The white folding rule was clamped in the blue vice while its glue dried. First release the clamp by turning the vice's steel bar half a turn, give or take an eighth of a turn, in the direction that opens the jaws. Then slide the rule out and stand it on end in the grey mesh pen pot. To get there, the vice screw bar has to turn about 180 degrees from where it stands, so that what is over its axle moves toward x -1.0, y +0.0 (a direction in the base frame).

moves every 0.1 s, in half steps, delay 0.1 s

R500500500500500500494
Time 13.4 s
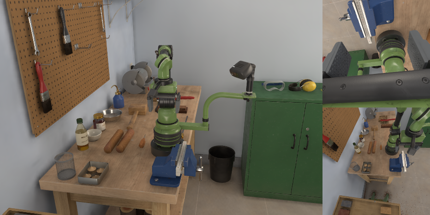C522 R500611516500600500402500518094

R506506501504496499500
R514514499510488500493
R523526497517478502500
R529532494523468502492
R532536495527464504500
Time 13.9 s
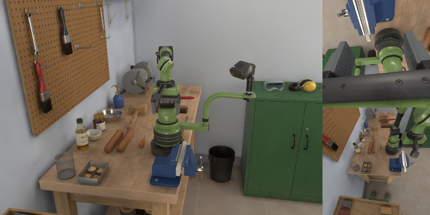C522 R503614516499600508400498508073

R535538495527460504492
R537540495527460504500
R537542495527458504493
R539542497528460503500
R539544497528460503494
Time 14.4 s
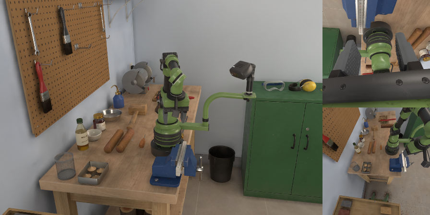C522 R510622515492596525402497481058

R541548497528462503500
R541550497528460503495
R543550498528460503500
R541550500527460501495
R538548499527460501500
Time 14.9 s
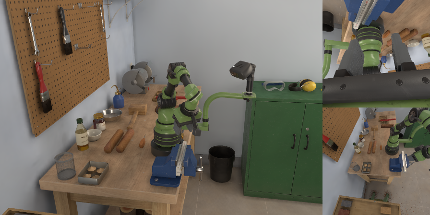C522 R519632514480589541412502453042

R536548499527460501497
R536546499527460501500
R536544499525460502500
R536544499525458502500
R533544499525458502500
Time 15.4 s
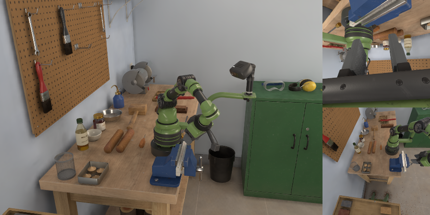C522 R527643514463579550432513428039

R533546502524458501500
R531548503524458501497
R531554506521460501500
R529564510521462501500
R523570515516472500500
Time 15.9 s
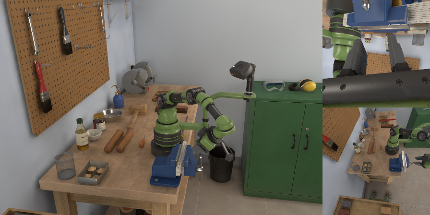C522 R533652515449570549453525415036

R514572520
R507564521
R502556519
R500538513
R501522507
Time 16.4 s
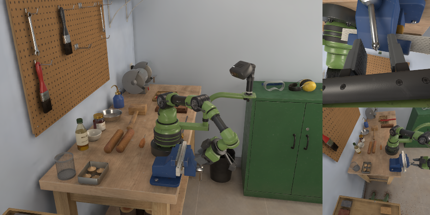C522 R536667519444567548461530413036

hold
hold
hold
R499498498500500500476
hold
hold
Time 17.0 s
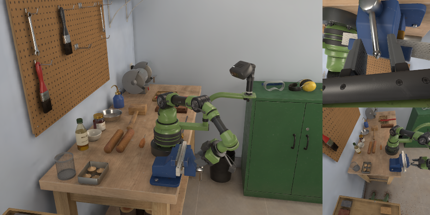C522 R536668519444568548461530413015

R500500500
R501500502498500501500
R499498506494506508500
R502498512489512515500
R502496519482520522500
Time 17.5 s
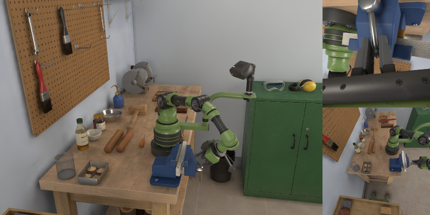C522 R536668520443567548459527413012

R503496523477524529500
R505496525474526532500
R504498527473526533500
R504498527471526531500
R504500530471526531500
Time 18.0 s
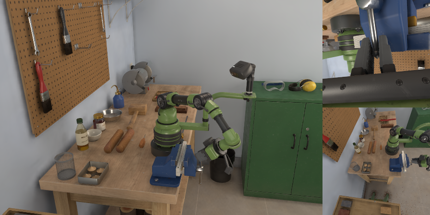C522 R536667524438563546442502419012

R505504532471524531500
R507506533470522533500
R507510533469522531500
R507512533469522531500
R507516533467520530500
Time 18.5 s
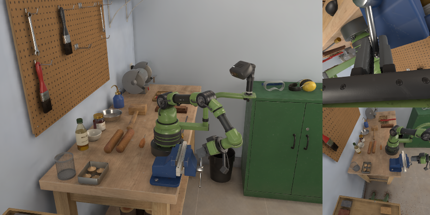C522 R537668532431557544432467435013

R505518532466520531500
R507522531465520529500
R507524528463520528500
R506526526462518526500
R506528523462518526500
